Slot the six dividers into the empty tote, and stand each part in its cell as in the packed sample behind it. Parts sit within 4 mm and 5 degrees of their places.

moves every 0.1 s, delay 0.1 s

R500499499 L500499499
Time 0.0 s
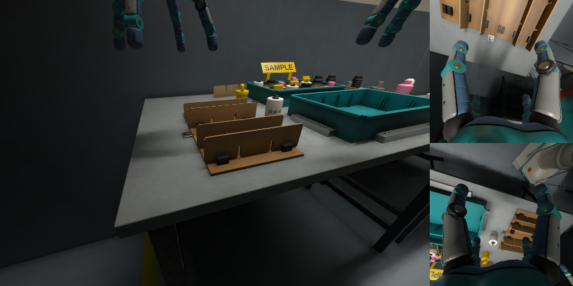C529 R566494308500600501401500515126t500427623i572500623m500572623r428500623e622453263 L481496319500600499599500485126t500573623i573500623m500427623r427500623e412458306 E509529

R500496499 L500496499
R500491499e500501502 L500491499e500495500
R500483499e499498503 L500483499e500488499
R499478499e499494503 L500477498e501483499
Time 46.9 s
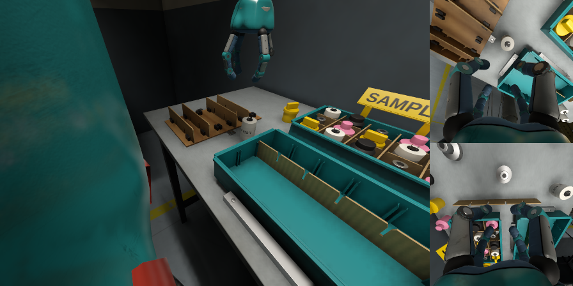C536 R612523265500600500402500521046t500470623i530500623m500529623r471500623e604476193 L517522346499600501591500541056t500535623i534500623m500466623r466500623e447460359 E557537

hold
B500500500 E495500
E474500
E442500
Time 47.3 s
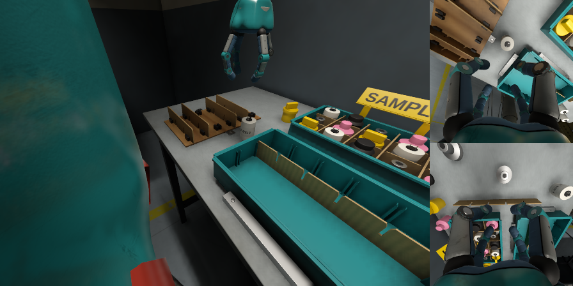C536 R611523268500600500402500518046t500470623i530500623m500529623r471500623e605476196 L514522347499600501590500543056t500535623i534500623m500466623r466500623e444460358 E556537

E409500
E386500
E378500
R500499499 E389500
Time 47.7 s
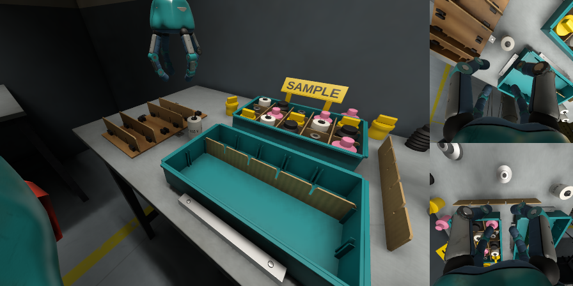C536 R584523310500600500403500476046t500470623i530500623m500529623r471500623e609476243 L463522342499600500564500577056t500535623i534500623m500466623r466500623e395460322 E531537

E417500
hold
hold
hold
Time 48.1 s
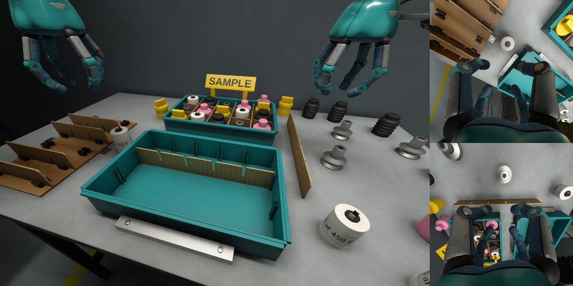C536 R558523330500600500414500450046t500470623i530500623m500529623r471500623e601476272 L433522327499600500540500592056t500535623i534500623m500466623r466500623e373460289 E515537

hold
R500498499
hold
hold
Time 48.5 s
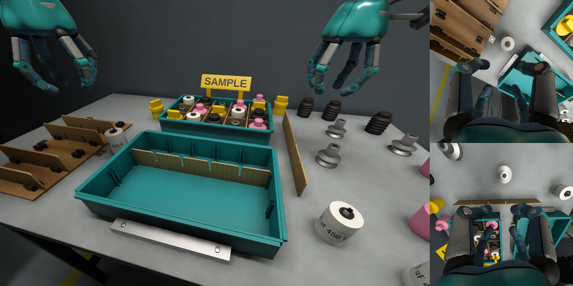C536 R557523331500600500414500449046t500470623i530500623m500529623r471500623e600476273 L433522326499600500539500592056t500535623i534500623m500466623r466500623e372460288 E514537

R496510504
R492523509500499500500
R489533512
R487537514500498500500
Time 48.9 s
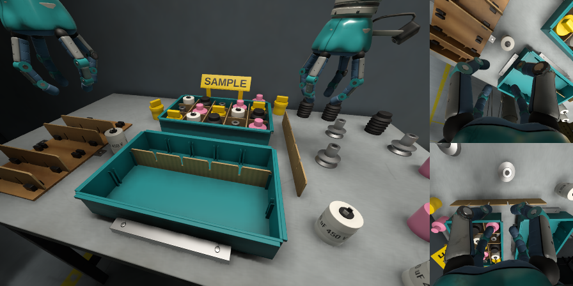C536 R555532334500600500414500448046t500470623i530500623m500529623r471500623e595480274 L433522326499600500539500592056t500535623i534500623m500466623r466500623e372460288 E514537

R490534511
R493526507
R497515503
R499508501
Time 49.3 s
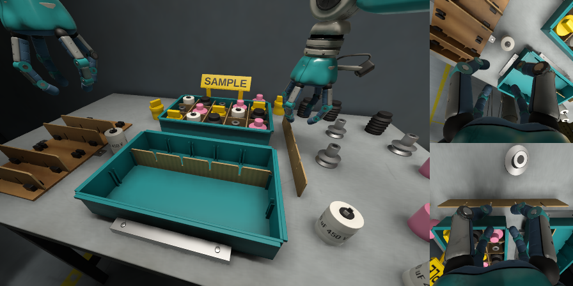C536 R551544338500600500415500447046t500470623i530500623m500529623r471500623e588486276 L433522326499600500539500592056t500535623i534500623m500466623r466500623e372460288 E514537

hold
hold
hold
hold
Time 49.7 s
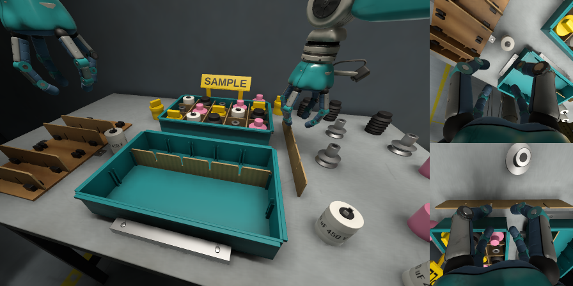C536 R551545339500600500415500447046t500470623i530500623m500529623r471500623e587486276 L433522326499600500539500592056t500535623i534500623m500466623r466500623e372460288 E514537

hold
R501511501t500505500i495500500m500495500r505500500
R502523502
R500527501501499500500t500505500i495500500m500495500r505500500
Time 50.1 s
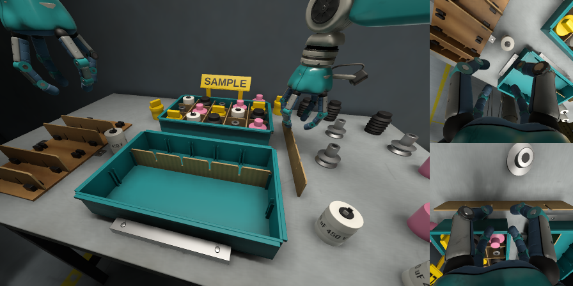C536 R552550339500600500415500447039t500474623i527500623m500526623r474500623e586489276 L433522326499600500539500592056t500535623i534500623m500466623r466500623e372460288 E514537

R499523500t500503499i496500499m500496499r504500499
R500516499t500510496i487500495m500487495r513500495
R500510499t500503499i495500499m500496499r504500499
R500505499t500507497i490500496m500490496r510500496
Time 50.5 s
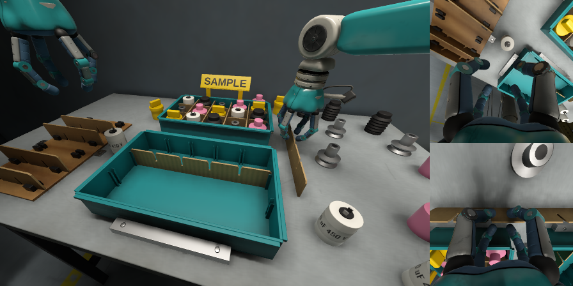C536 R552558340500600501416501446023t500481621i518500621m500518621r482500621e584493275 L433522326499600500539500592056t500535623i534500623m500466623r466500623e372460288 E514537

Rt500496502i505500502m500505502r495500502
hold
Ri507500503m500507503r493500503
hold
